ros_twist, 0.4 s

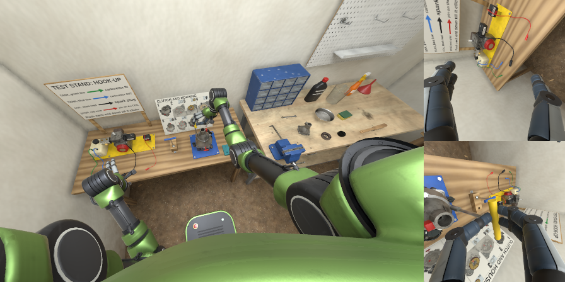R 670 -30 1144, -2 81 -59, -2 59 81, 7, tips 0 -12 144, 12 12 146, -12 13 146. L 425 385 1148, 69 33 -65, -58 -28 -76, 126, tips 0 75 145, 12 -74 147, -12 -74 147. Base. Head -12 58. Camera 102 -14 1834, 52 -11 -85, -21 -98 0

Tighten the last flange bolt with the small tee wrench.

right_twist: {linear: {x: 0.000, y: 0.026, z: 0.000}, angular: {x: 0.00, y: -0.01, z: -1.70}}
right_gripper: {position: 0.000}
right_thumb: {thumb_x: 0.000, thumb_y: 0.000, thumb_z: 0.000}
right_index: {index_x: 0.000, index_y: 0.000, index_z: 0.000}
right_middle: {middle_x: 0.000, middle_y: 0.000, middle_z: 0.000}
left_twist: {linear: {x: 0.000, y: 0.000, z: 0.000}, angular: {x: 0.00, y: 0.00, z: 0.00}}
left_gripper: {position: 0.126}
left_thumb: {thumb_x: 0.000, thumb_y: 0.000, thumb_z: 0.000}
left_index: {index_x: 0.000, index_y: 0.000, index_z: 0.000}
left_middle: {middle_x: 0.000, middle_y: 0.000, middle_z: 0.000}
cmd_vel: {linear: {x: 0.000, y: 0.000}, angular: {z: 0.000}}
head: {pan: 0.00, tilt: 0.00}
